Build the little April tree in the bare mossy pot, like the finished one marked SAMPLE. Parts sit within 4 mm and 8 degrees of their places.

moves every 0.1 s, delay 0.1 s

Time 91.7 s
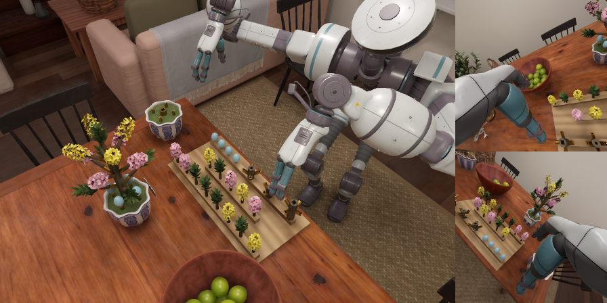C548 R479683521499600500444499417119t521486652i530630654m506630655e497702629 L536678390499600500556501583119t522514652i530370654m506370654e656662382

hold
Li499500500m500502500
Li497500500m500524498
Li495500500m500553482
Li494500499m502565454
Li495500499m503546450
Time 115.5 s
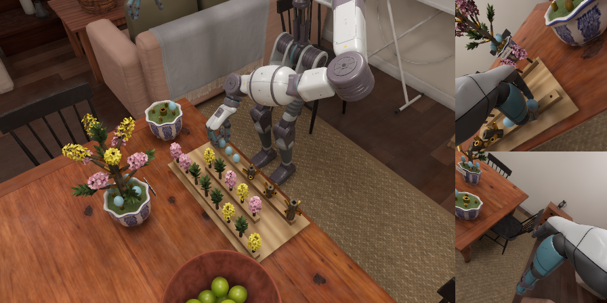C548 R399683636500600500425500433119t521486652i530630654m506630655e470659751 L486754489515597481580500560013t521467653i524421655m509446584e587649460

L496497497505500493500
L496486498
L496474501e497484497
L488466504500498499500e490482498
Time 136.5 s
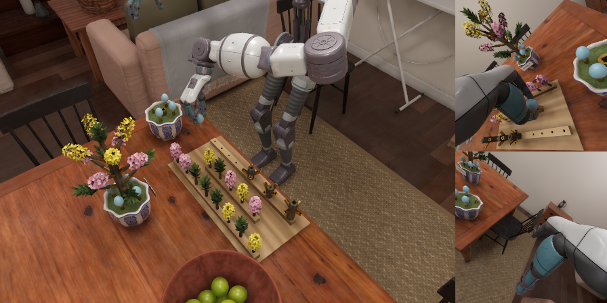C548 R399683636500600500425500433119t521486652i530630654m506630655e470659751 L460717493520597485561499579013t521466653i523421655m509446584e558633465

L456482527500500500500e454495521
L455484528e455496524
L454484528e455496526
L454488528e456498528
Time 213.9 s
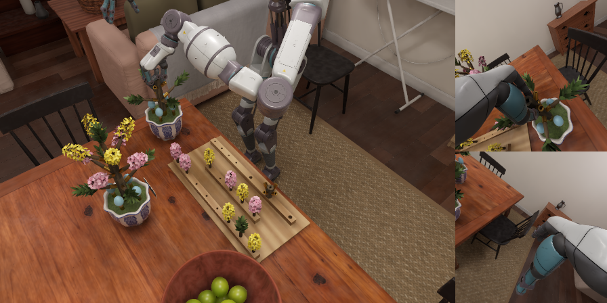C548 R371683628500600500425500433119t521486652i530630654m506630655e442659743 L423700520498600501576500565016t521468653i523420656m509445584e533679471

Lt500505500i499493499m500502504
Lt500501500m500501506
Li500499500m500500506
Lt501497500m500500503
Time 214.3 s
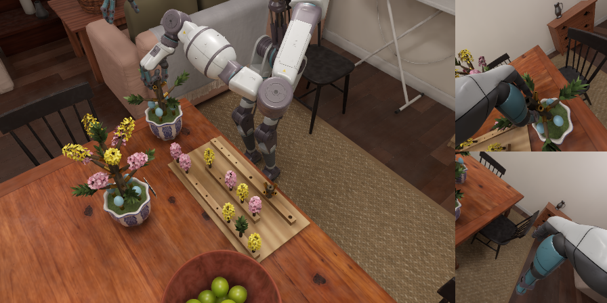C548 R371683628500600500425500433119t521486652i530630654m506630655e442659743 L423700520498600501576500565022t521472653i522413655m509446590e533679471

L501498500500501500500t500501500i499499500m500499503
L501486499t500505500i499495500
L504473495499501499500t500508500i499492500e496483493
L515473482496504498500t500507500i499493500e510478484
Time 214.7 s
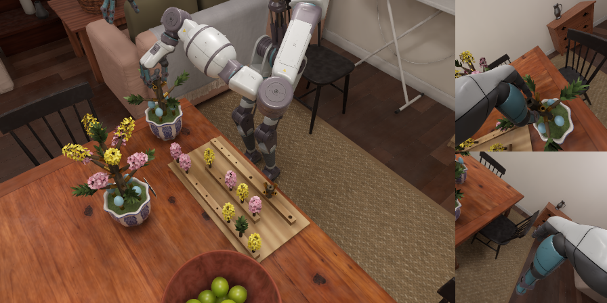C548 R371683628500600500425500433119t521486652i530630654m506630655e442659743 L424694519499600501577500564029t521476653i522408655m509445593e532676469

L526481468494507498500e530479477
L534494459493509497500e545483476
L535499455492510497500e551483478
L533507454491510496500e554484481
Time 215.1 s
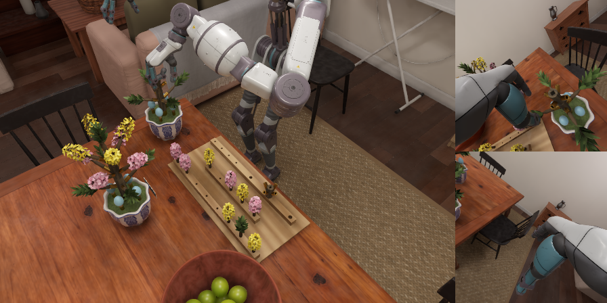C548 R372683628499600500426499433119t521486652i530630654m506630655e442659743 L437689503502599490584504554035t521480653i521404655m509445593e549668460

L531513456490511495500e554486485
L529517456490511495500e553487489
L527521456490511496500e552489492
L524527456490511496500e548491495
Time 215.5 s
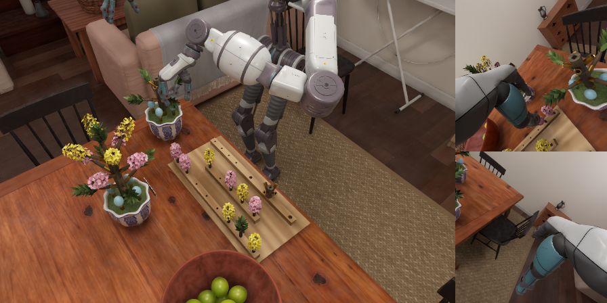C548 R371683628500600500425499433119t521486652i530630654m506630655e442659744 L450696484506596474592505539035t521480653i521404655m509445593e572662455

L520530457490512496500e542493498
L513535459490511496500e534497501
L507542463491510497500e524502502
L498545469491510497500e512507503
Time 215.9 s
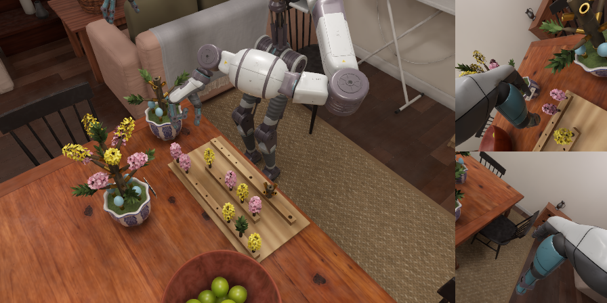C548 R372683628499600500425499433119t521486652i530630654m506630655e442659743 L456711465507591459597503523035t521480653i521404655m509445593e586660455

L492546475492509497500e501512504
L487536483494506499500e494511504
L488529491496504499500
L492516497
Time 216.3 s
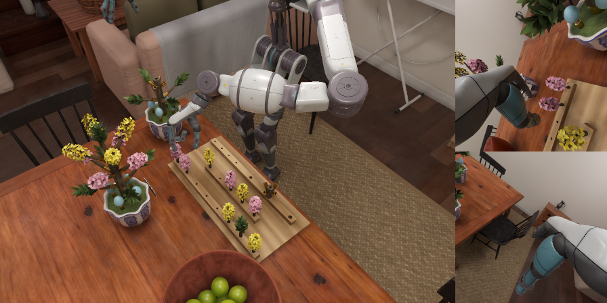C548 R371683628500600500425500433119t521486652i530630654m506630655e442659743 L452727457506587451599501513035t521480653i521404655m509445593e585665457

hold
hold
hold
L499510500
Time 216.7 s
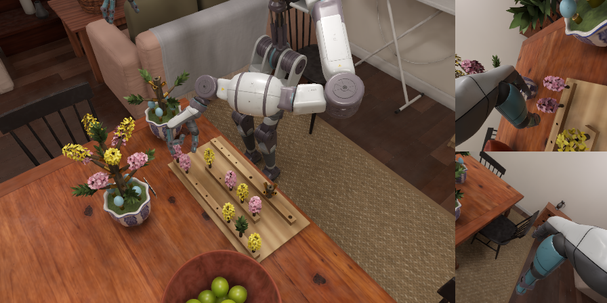C548 R372683628500600500425500433119t521486652i530630654m506630655e442659743 L452728457506586450599501512035t521480653i521404655m509445593e584666457

L499520501499500500500
L499526501
L499524500
L500520500
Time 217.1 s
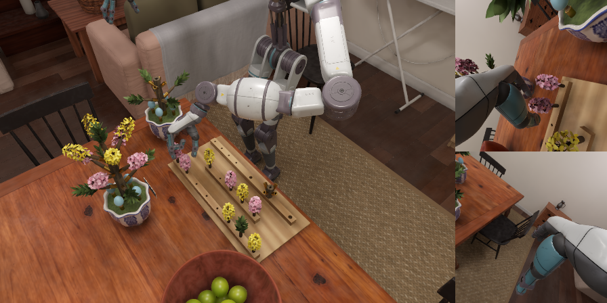C548 R371683628500600500425500433119t521486652i530630654m506630655e442659743 L451737457506586449599501512035t521480653i521404655m509445593e583670459

L501516501500500501500
L500508500
hold
L500500500
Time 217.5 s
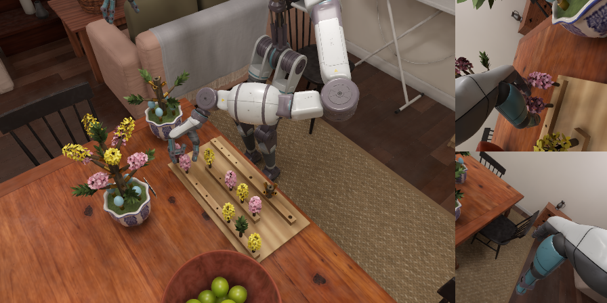C548 R371683628500600500425500433119t521486652i530630654m506630655e442659743 L451742457505586449599501512035t521480653i521404655m509445593e584672460

Lt500497500i500504500
Lt500493500i501507500
Li501507500
Lt500495500i501507500
Lt500496500i501507500
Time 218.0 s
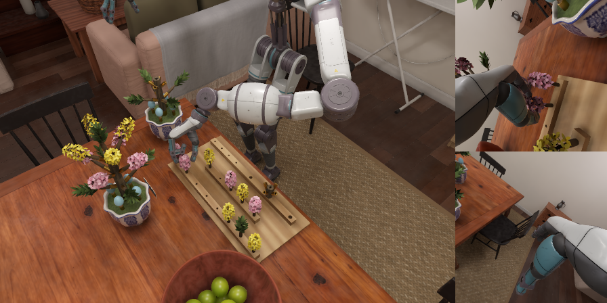C548 R371683628500600500425500433119t521486652i530630654m506630655e442659743 L451742457505586449599501512025t521474653i522411655m509445593e584672460

Lt500499499i500504499
Lt501496499i501505499m500500497
Lm500501496
Lt501494499i501505499m500501496
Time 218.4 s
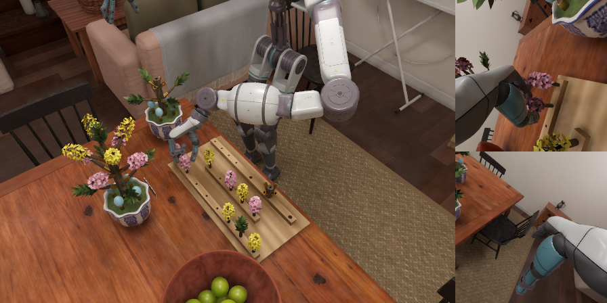C548 R371683628500600500425500433119t521486652i530630654m506630655e442659743 L451742457505586449599501512024t522474653i523414655m509445590e584672460

Lt500494499i500505499m500500496
Lm500500496
hold
Lm500500497
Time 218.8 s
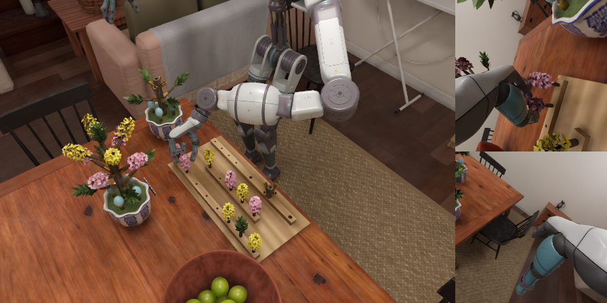C548 R371683628500600500425500433119t521486652i530630654m506630655e442659743 L451742457505586449599501512022t522473653i522414655m509446586e584672460

L500498500
L500488500
L500475500e499486494
L498462501501503497500
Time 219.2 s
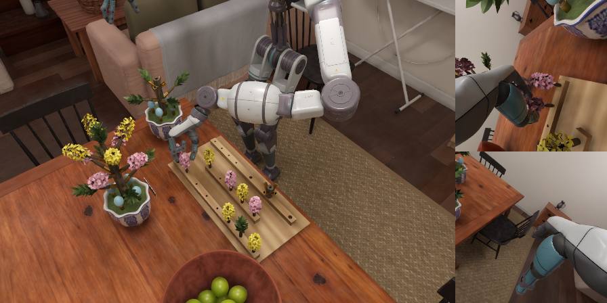C548 R371683628500600500425500433119t521486652i530630654m506630655e442659743 L451737457505586449599502512022t522472653i522414655m509446584e584670459

L496455504502506495500
L492450508503508493500
L488448512504510491500
L482447516505512489500e471471490
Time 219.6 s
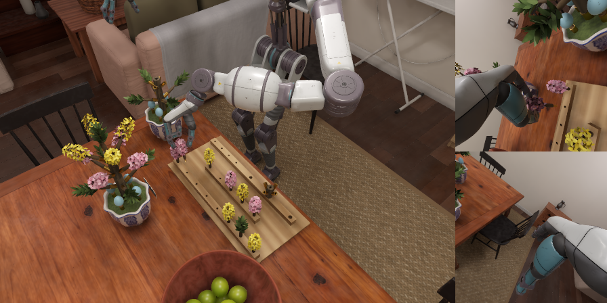C548 R372683628500600500425500433119t521486652i530630654m506630655e442659743 L449716460507587451600492501022t522472653i522414655m509446584e580660454

L478450520505513489500e463472492
L474454524505513489500e457475495
L472459528505513488500
L469461530505514488500
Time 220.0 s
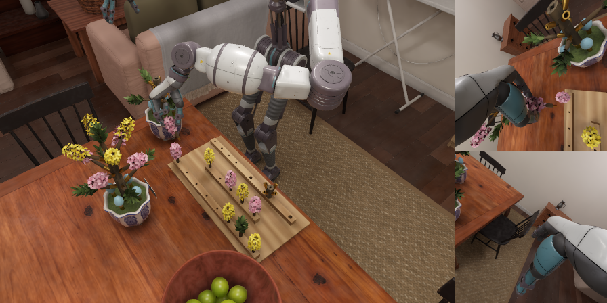C548 R372683628500600500425500433119t521486652i530630654m506630655e442659743 L439697470513589456596477481022t522472653i522414655m509446584e563649452

L467465532506515488500
L465469534506514487500
L464472536505514487500
L463475537505514488500e438481518
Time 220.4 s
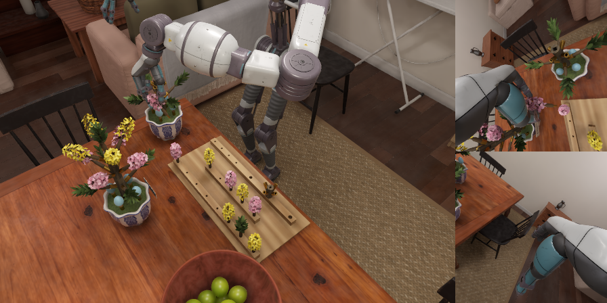C548 R372683628500600500425500433119t521486652i530630654m506630655e442659743 L424684484520589459584463459021t522472653i522414655m509446584e538642456

L463478538505514489500e439481522
L463481540505514489500
L463484541505514489500
L463488541504513489500
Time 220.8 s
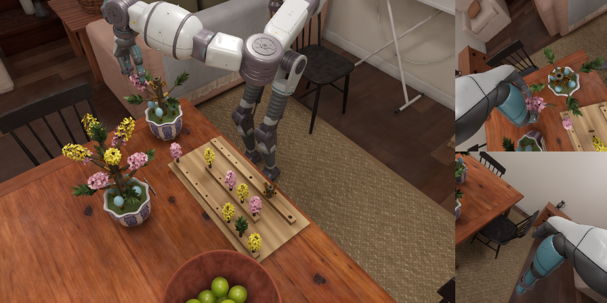C548 R372683628500600500425500433119t521486652i530630654m506630655e442659743 L409676500526589462566454440021t522472653i522414655m509446584e512635466

L464491542504512490500
L466496544504511491500e449491542
L470502543503510492500e455493541
L482509535502508494500e469500531
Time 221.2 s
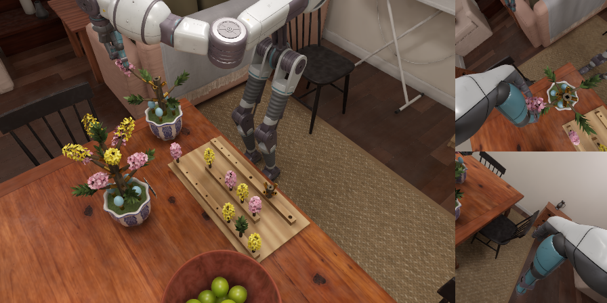C548 R371683628500600500425500433119t521486652i530630654m506630655e442659743 L394673518533587462548450428021t522472653i522414655m509446584e489632484

L494516525502506496500e484508518
L503513511502504498500
L506508503501502499500
L505505499
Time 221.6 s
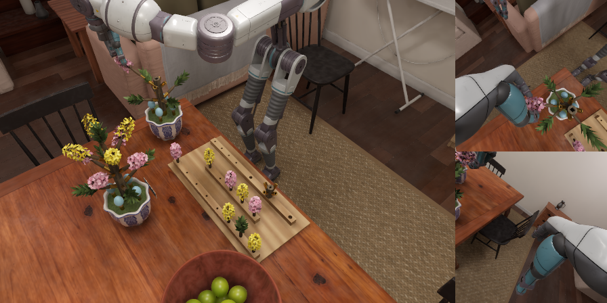C548 R371683628500600500425500433119t521486652i530630654m506630655e442659743 L393679525534586462541450424021t522472653i522414655m509446584e485634488

hold
hold
hold
hold
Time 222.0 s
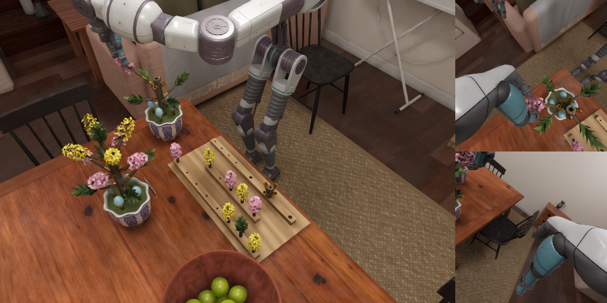C548 R371683628500600500425500433119t521486652i530630654m506630655e442659743 L394679525534586462541450424021t522472653i522414655m509446584e486635488

hold
L503502499500501500500
L506504499
L506505499
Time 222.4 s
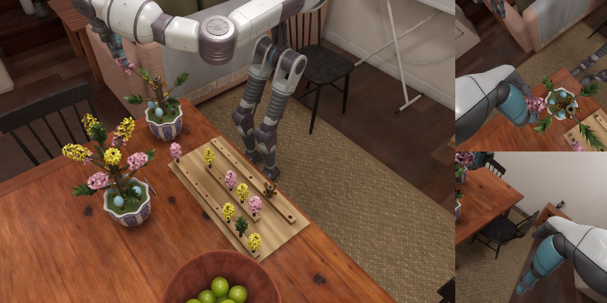C548 R371683628500600500425500433119t521486652i530630654m506630655e442659743 L395680525534586462540450423021t522472653i522414655m509446584e487636487

L504504499
L503504499
L504504499
L506505499
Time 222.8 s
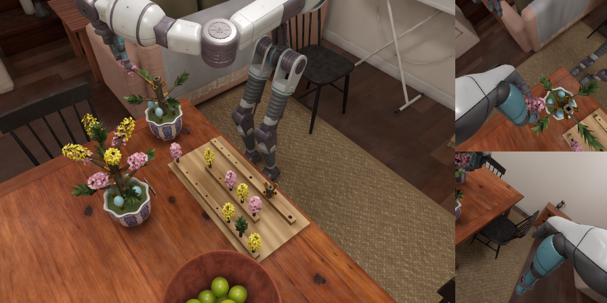C548 R371683628500600500425500433119t521486652i530630654m506630655e442659743 L397682525534586462540450423021t522472653i522414655m509446584e488637486

L507506499
L507507499
L507507499
hold
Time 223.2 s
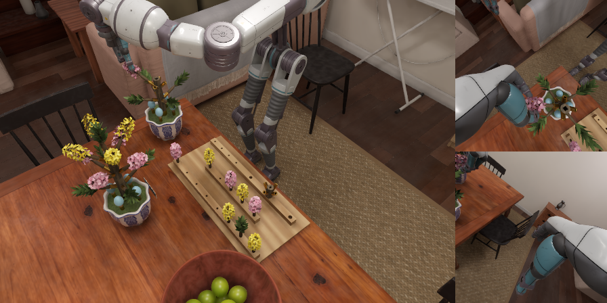C548 R371683628500600500425500433119t521486652i530630654m506630655e442659743 L400685524534586461540450423021t522472653i522414655m509446584e491639484

L502502500
hold
hold
hold
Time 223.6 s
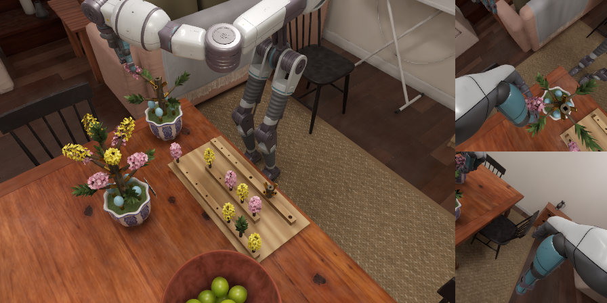C548 R371683628500600500425500433119t521486652i530630654m506630655e442659743 L400685524534586461540450423021t521472653i522414655m509446584e491639483

hold
Lt500498500i500504499
Lt500499500i500501500
Lt500501500i500499500
hold
Lt500501500i500499500
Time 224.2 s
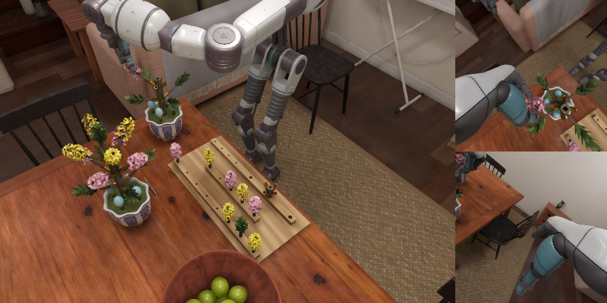C548 R371683628500600500425500433119t521486652i530630654m506630655e442659743 L400685524534586461540450423023t521473653i522413655m509446584e491639483

Lt500501500i500499500
Lt500503500i499496500
Lt500503500
Li499496500m500500503
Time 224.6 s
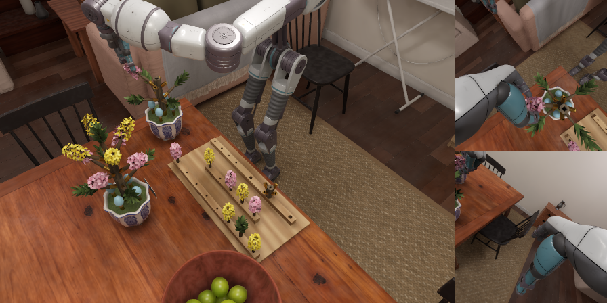C548 R371683628500600500425500433119t521486652i530630654m506630655e442659743 L400685524534586462540450423026t521475653i522410655m509446584e491639483

Li500498500m500500506
L497498500m500500507
L489490501t501504501i500496500
L481481498500500501500m499500503
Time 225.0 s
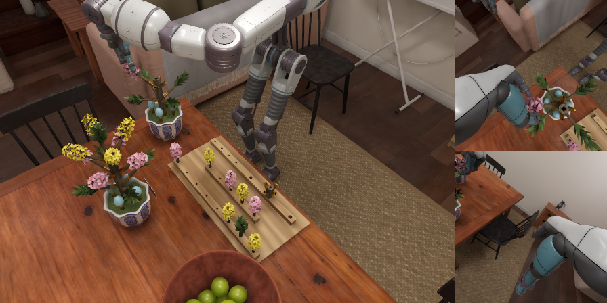C548 R372683628500600500425500433119t521486652i530630654m506630655e442659743 L399685524534586462540450423029t521476653i522408655m509446590e489638484

L478478486501500504500t500503500
L483481471502500506500
L498491457503499507500m500500501e519495480
L512502450503499508500e533504469
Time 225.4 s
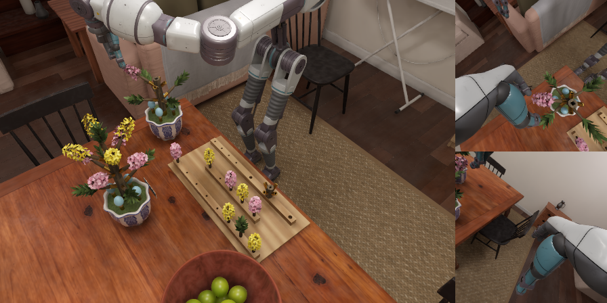C548 R371683628500600500425500433119t521486652i530630654m506630655e442659744 L391676517529588463543454422035t521480653i522404655m508446592e490634483

L523510450503499509500e543513463
L527515454504499509500e547519464
L528518457504499509500e551521467
L529520460504499509500e553522470
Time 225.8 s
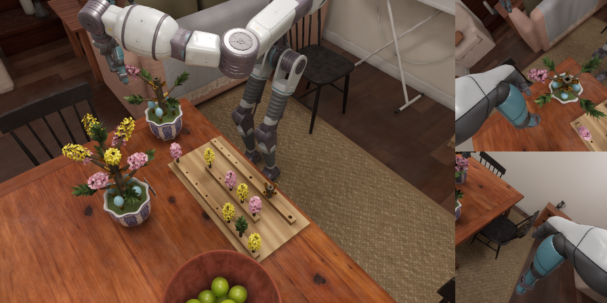C548 R372683628500600500426499433119t521486652i530630654m506630655e442659743 L401681496518593468550464421035t521480653i522404655m508446593e510641468

L531524463504499509500e555524474
L533526464504499510500e556525477
L534528466504499510500e558524481
L534531469505499509500e557524486
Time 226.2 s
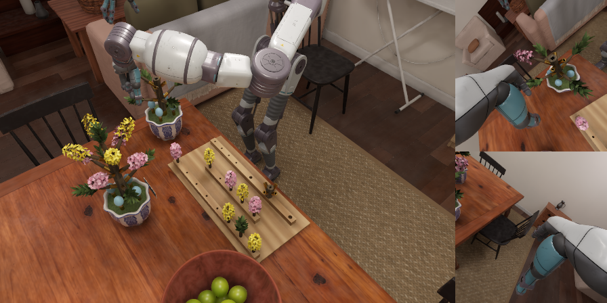C548 R371683628500600499425499433119t521486652i530630654m506630655e442659743 L414691481504596473555475420035t521480653i522404655m508446593e534651459

L533534474505499509500e556524490
L533536478504498509500
L533540483504498509500
L532541487504499508500
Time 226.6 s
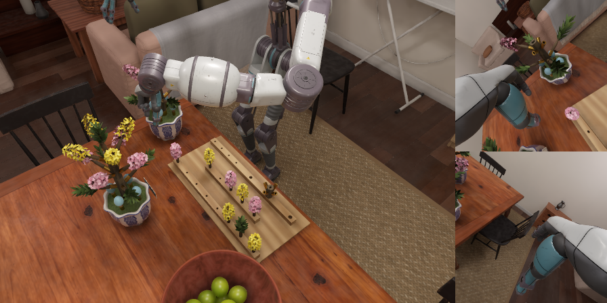C548 R371683628500600500425499433119t521486652i530630654m506630655e442659743 L428706470492597479560488421035t521480653i522404655m508446593e558662456

L530542493503500507500
L526541499503499507500
L519534504502499505500
L513525505501500503500e519508503
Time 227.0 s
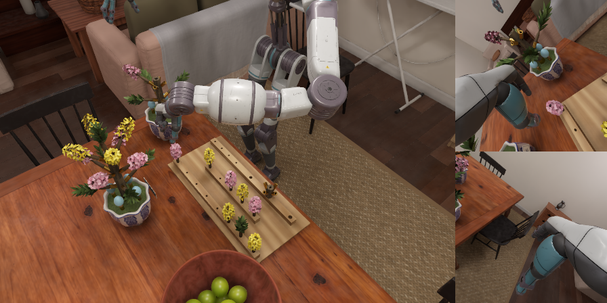C548 R372683628500600500425499433119t521486652i530630654m506630655e442659743 L439724468481597483561498421035t521480653i522404655m508446593e575670458

L506512504
L502504501
hold
hold
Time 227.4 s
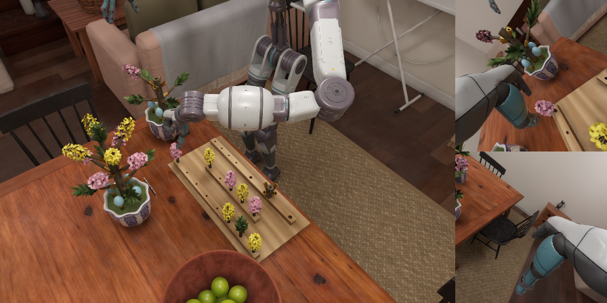C548 R371683628500600500425499433119t521486652i530630654m506630655e442659743 L442728470479596483561499421035t521480653i522404655m508446593e577671458

L500511500501500500500
L500521500
L500526500
L500523500
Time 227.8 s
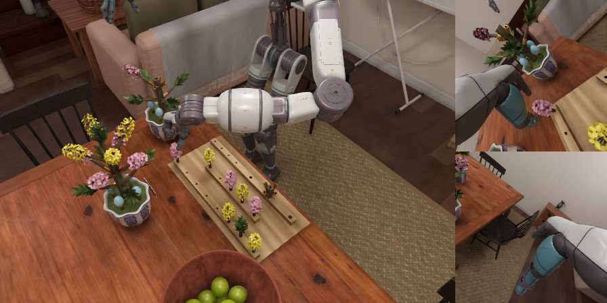C548 R372683628500600500425500433119t521486652i530630654m506630655e442659743 L442734470480597484561500421035t521480653i522404655m508446593e576674460

L500520500
L500517501
L500508500
hold
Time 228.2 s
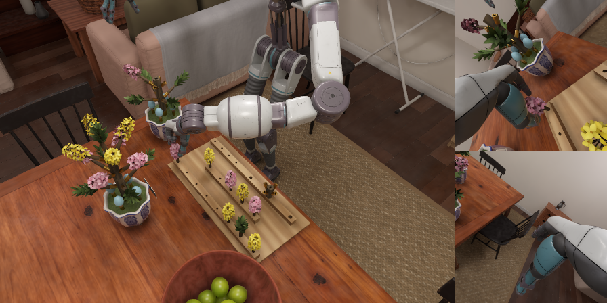C548 R371683628500600500425500433119t521486652i530630654m506630655e442659743 L442742470480597484561500421035t521480653i522404655m508446593e576677461

hold
Lt500498500i500502500
Lt500495500i500505500
Li500505500
Lt500496500i500506500
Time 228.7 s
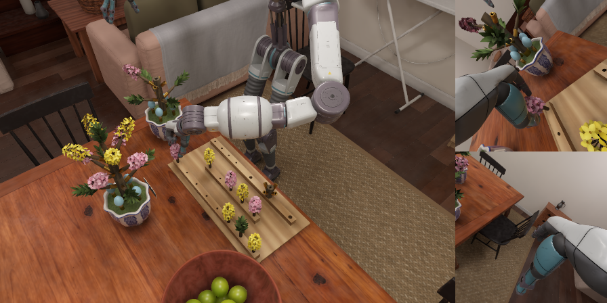C548 R371683628500600500425500433119t521486652i530630654m506630655e442659743 L442742470479597484561500421030t521477653i522407655m508446593e576677461

Lt500496500i500506500
Li501506500
Lt500501500i500502500
Lt500497499i500504499m500500498
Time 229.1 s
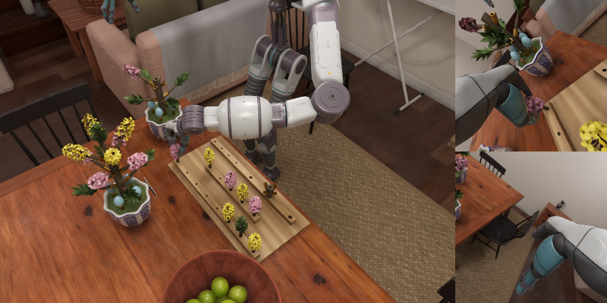C548 R371683628500600500425500433119t521486652i530630654m506630655e442659743 L442742470479597484561500421025t521475653i522412655m508446593e576677461

L500501500t500496499i500505499m500501496
Lt501494499i501505499
Lm500500496
Lm500500496
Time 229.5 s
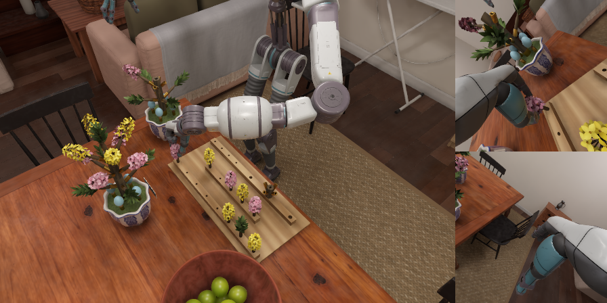C548 R371683628500600500425500433119t521486652i530630654m506630655e442659743 L442742470479597484561500421024t521474653i523414655m508447589e576677461

Lm500500496
L500498500m500499497
L500488500
L499475500501500500500e501488494
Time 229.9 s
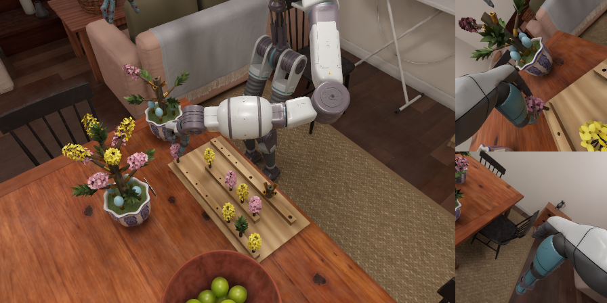C548 R371683628500600500425500433119t521486652i530630654m506630655e442659743 L442741470480597484561500421023t521473653i523414655m508446584e576676461

L496464501504498499500
L493458502509497497500
L488454505513496496500
L484453506516495495500
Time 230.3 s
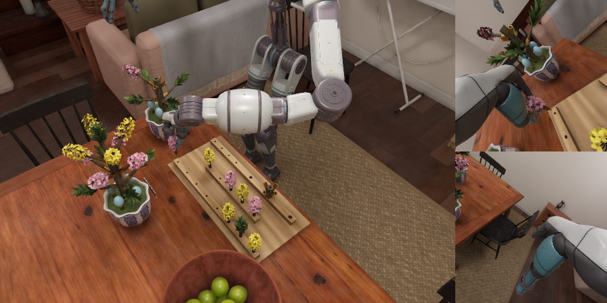C548 R372683628500600500425500433119t521486652i530630654m506630655e442659743 L440726471482598492564505423023t522473653i523414655m508445584e573671459

L483456507517494494500e478491497
L484459508518494494500e478491498
L483460509518494495500e479493499
L483462509517494495500
